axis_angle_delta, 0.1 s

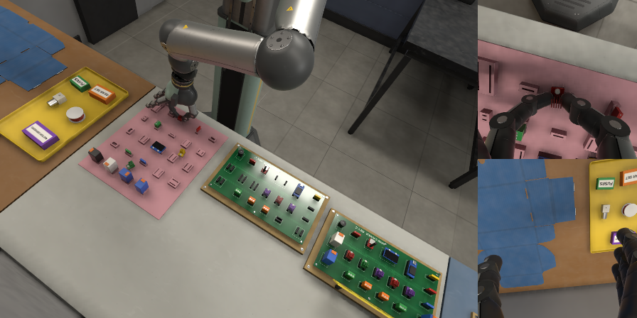R 536 -449 333, 0 0 -100, 0 100 0, 126, tips 0 -75 145, 23 74 147, 0 74 147, -23 74 147. L 354 67 24, 2 -8 -100, -22 97 -8, 7, tips 0 13 145, 23 -101 131, 0 -12 146, -23 -101 131. Base. Camera 795 484 728, -51 -21 -84, -56 82 13

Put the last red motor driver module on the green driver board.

right position: 0.0 0.0 0.0
left position: 0.0 -0.1 0.1; gripper: 0.0; thumb: 0.0 -2.0 -1.1; index: 0.0 0.6 0.5; middle: 0.0 3.0 -1.7; ring: 0.0 0.6 0.5
base: 0.0 0.0 0.0
